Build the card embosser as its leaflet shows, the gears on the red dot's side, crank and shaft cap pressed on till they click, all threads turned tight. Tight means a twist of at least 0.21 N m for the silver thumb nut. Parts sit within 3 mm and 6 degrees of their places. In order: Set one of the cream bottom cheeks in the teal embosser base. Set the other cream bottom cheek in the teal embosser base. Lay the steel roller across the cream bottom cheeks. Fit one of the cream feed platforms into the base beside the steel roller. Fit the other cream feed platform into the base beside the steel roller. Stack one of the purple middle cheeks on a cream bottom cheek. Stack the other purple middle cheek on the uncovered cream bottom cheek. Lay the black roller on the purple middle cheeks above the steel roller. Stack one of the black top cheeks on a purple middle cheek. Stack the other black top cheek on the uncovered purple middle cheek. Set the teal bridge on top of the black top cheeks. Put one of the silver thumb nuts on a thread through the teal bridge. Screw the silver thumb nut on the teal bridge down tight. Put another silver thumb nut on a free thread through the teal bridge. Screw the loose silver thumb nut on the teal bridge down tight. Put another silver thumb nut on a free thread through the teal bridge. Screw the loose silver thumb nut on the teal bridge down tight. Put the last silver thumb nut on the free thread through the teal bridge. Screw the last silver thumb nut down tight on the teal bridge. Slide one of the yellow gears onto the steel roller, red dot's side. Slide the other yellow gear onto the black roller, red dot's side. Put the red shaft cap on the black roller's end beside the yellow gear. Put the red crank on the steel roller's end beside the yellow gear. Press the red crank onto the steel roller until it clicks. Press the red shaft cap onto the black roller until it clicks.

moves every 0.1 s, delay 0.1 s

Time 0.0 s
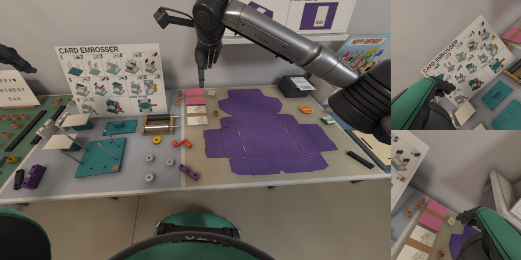C552 R505557357501600500508499600096t515488623i521606624m504606625r487607622l472604602e575533293 L390537320500600501493501400096t515512623i521394624m504394625r487393622l472396602e372549239 E503544

hold
E490497
E466489
E432477
E400466
E379459
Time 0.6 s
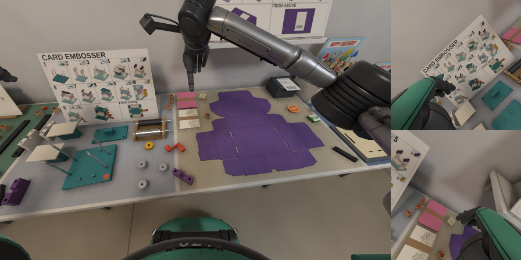C550 R491557356501600501497500600096t515488623i521606624m504606625r487607622l472604602e568533300 L381538307500600501503501400096t515512623i521394624m504394625r487393622l472396602e372550224 E497542

E376458
E390463
E421473
hold
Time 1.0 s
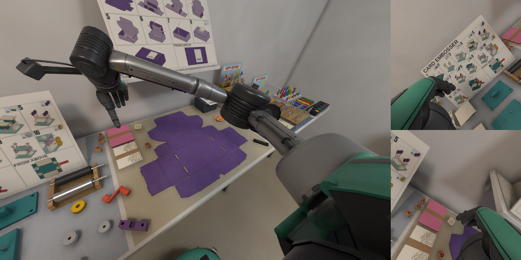C540 R438561340500600501455500589096t515488623i521606624m504606625r487607622l472604602e531537321 L359542249499600501545501411096t515512623i521394624m504394625r487393622l472396602e385553170 E472534

hold
hold
hold
hold
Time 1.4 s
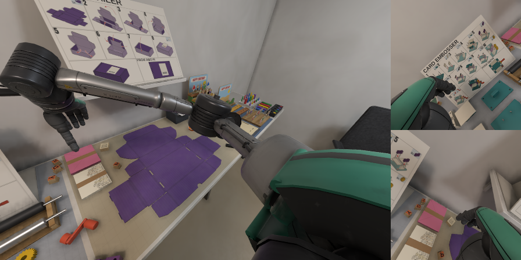C535 R416563324500600501437500578096t515488623i521606624m504606625r487607622l472604602e511539325 L358544218499600500563501422096t515512623i521394624m504394625r487393622l472396602e400555147 E460530

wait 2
E506500
E525500
E553500
E586500
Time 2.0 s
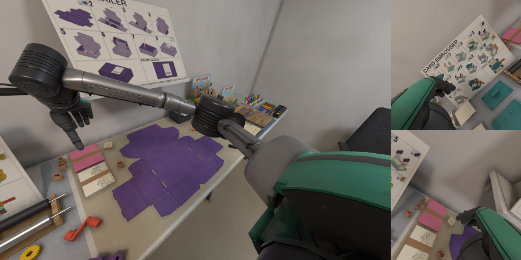C535 R418563326500600501439500579096t515488623i521606624m504606625r487607622l472604602e513539325 L358544221499600500561501421096t515512623i521394624m504394625r487393622l472396602e398555149 E461530

E616500
E640500
E657500
E664500
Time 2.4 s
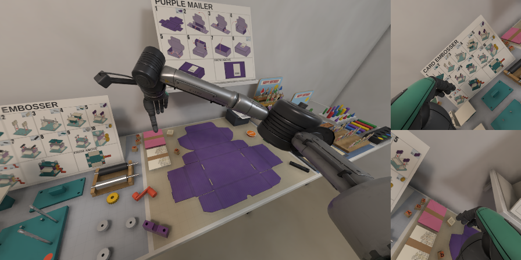C537 R475562351501600501484500599096t515488623i521606624m504606625r487607622l472604602e558538306 L372543289499600501516501401096t515512623i521394624m504394625r487393622l472396602e373554205 E490530

E662500
E650500
E630500
E603500
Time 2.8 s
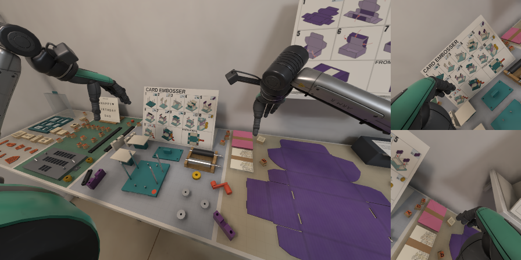C536 R557562339501600500548500588096t515488623i521606624m504606625r487607622l472604602e594538251 L437543352500600501452501412096t515512623i521394624m504394625r487393622l472396602e387555286 E528530

E569500
hold
hold
hold
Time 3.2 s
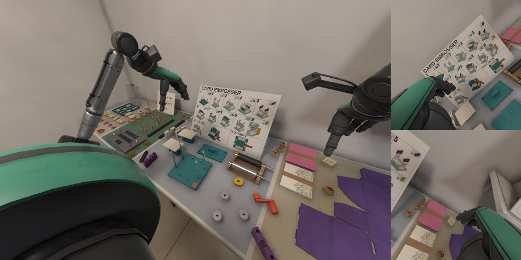C535 R587563316501600500572500570096t515488623i521606624m504606625r487607622l472604602e598539222 L476543364500600501428501430096t515512623i521394624m504394625r487393622l472396602e409555315 E545530

hold
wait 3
R500503500 L500502500
R500510500e504499499 L501509500e507515504
R501520500e508503499 L501519501e512529507
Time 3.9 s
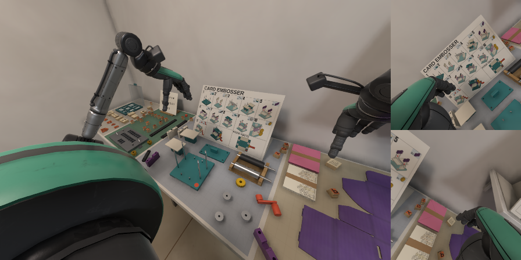C535 R588563315501600500572499569096t515488623i521606624m504606625r487607622l472604602e597539221 L478544364500600501428501431096t515512623i521394624m504394625r487393622l472396602e410555316 E546530

R502528501499500501500e510512500 L501527501499500501500e514538508
R502529502e509516501 L502530502e514539507
R500525501e508517502 L501526501e512536506
R499522499e508517502 L499522499e511532506
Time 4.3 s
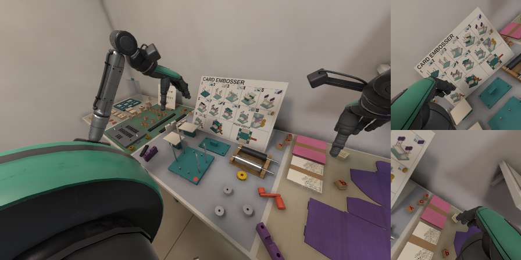C536 R585564313500600499572501569096t515488623i521606624m504606625r487607622l472604602e598533218 L475544362499600500428500430096t515512623i521394624m504394625r487393622l472396602e412560315 E546530

R499518498e508517502 L498518498e510529507
R499516499e508516503 L499517499e510528508
R499511499500500499500e507514504 L499512499e510524510
R499502499501500499500e504505502 L499504499500500499500e507514508
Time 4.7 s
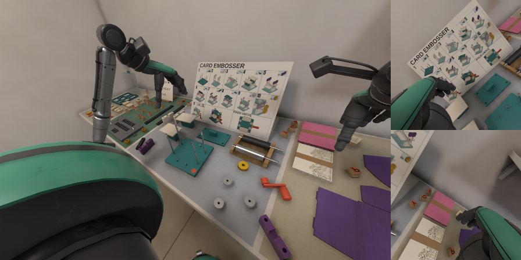C538 R581561310500600499572501570096t515488623i521606624m504606625r487607622l472604602e598529216 L470542358500600501428500430096t515512623i521394624m504394625r487393622l472396602e412561314 E546530

Re502498499
hold
hold
hold
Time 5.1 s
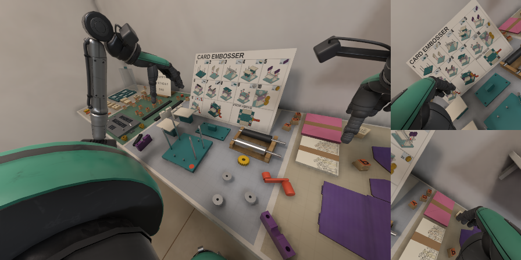C539 R579557308501600500572499570096t515488623i521606624m504606625r487607622l472604602e597525214 L468537356501600501429501430096t515512623i521394624m504394625r487393622l472396602e412560314 E546530

E498501
E482501
E453502
E417504
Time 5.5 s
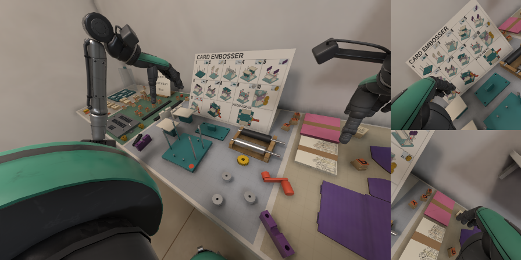C539 R578557309501600500571499571096t515488623i521606624m504606625r487607622l472604602e597525216 L466538355500600500430501429096t515512623i521394624m504394625r487393622l472396602e411560313 E545530

E388505
E372506
E374505
E393505
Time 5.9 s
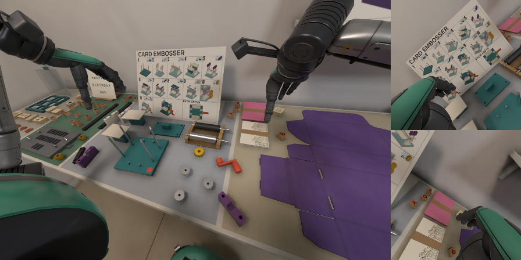C544 R540556334501600500539499592096t515488623i521606624m504606625r487607622l472604602e594523255 L420536334500600501462501408096t515512623i521394624m504394625r487393622l472396602e385558274 E522531

E427503
hold
hold
hold
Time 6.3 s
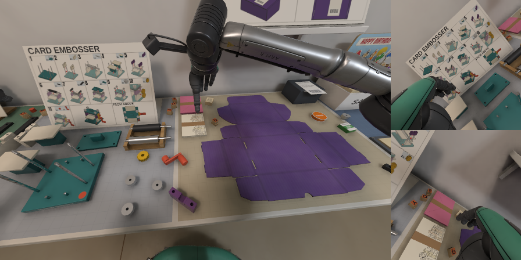C546 R501555342501600501505499600096t515488623i521606624m504606625r487607622l472604602e578523286 L387536302500600501496501400096t515512623i521394624m504394625r487393622l472396602e375558233 E502532

hold
hold
hold
R511496493500497500500
R524492486500494500500
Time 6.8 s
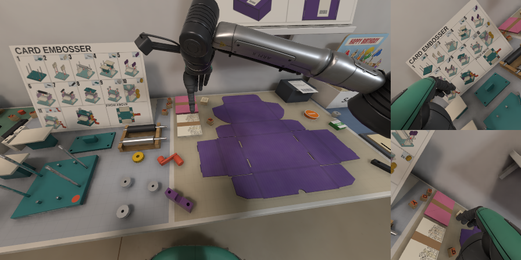C546 R497555342501600501501499600096t515488623i521606624m504606625r487607622l472604602e576523289 L385536298500600501499501400096t515512623i521394624m504394625r487393622l472396602e375558229 E500532

R537487479500491500500 L501499499
R543485475500490500500
R547484473500489500500
R547484473499488500500
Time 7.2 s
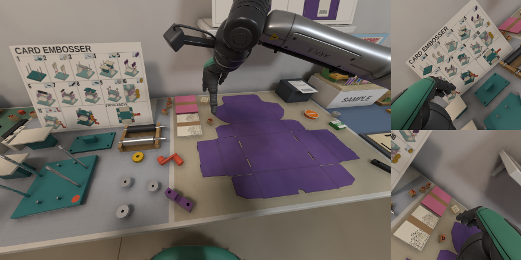C546 R512550333500600501489499599096t515488623i521606624m504606625r487607622l472604602e591523282 L385536298500600501499501400096t515512623i521394624m504394625r487393622l472396602e375558229 E500532

R547484473499488499500
R547485473499488499500
R547485472499488500500
R547484472499489500500
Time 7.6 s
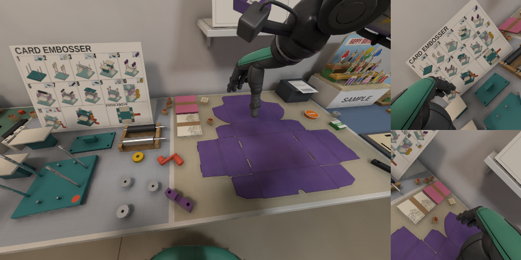C546 R531544321501600501472499596096t515488623i521606624m504606625r487607622l472604602e609524266 L385536298500600501499501400096t515512623i521394624m504394625r487393622l472396602e375558229 E500532

R547484473499489500500
R544485475499489500500
R537487479499490500500
R528490484499493500500
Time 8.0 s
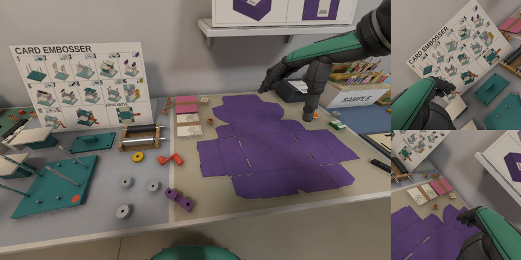C546 R550537310500600501457499590096t515488623i521606624m504606625r487607622l472604602e621525245 L385536298500600501499501400096t515512623i521394624m504394625r487393622l472396602e375558229 E500532

R516494491499496500500
hold
hold
hold
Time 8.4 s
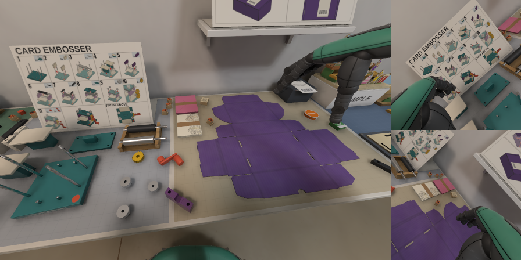C546 R555535307500600500453500588096t515488623i521606624m504606625r487607622l472604602e624525236 L385536298500600501499501400096t515512623i521394624m504394625r487393622l472396602e375558229 E500532

R500500500 B499502501
B495509504
B488518509
B482527514
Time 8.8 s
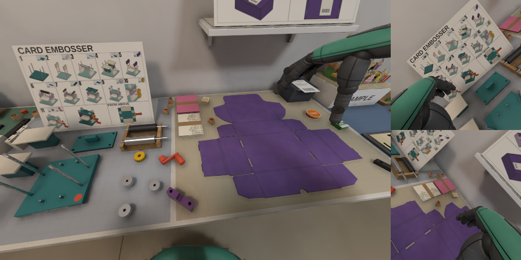C546 R555536307499600499453500588096t515488623i521606624m504606625r487607622l472604602e624525235 L385535298499600500499500400096t515512623i521394624m504394625r487393622l472396602e375558229 E500532

R495497497501500499500 B478534518
B475539521
B474541521
B475539520
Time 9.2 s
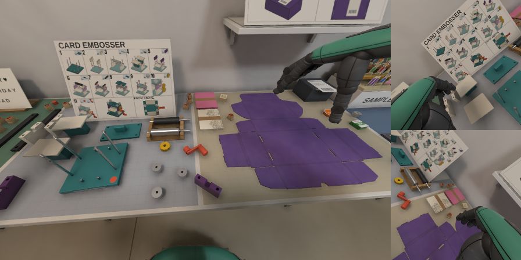C546 R555535307500600500453500588096t515488623i521606624m504606625r487607622l472604602e626525236 L385536298500600501499501400096t515512623i521394624m504394625r487393622l472396602e377558231 E500532

R501500499 B478535518
B481529516
L502499501500500501500 B486522512
B492512507
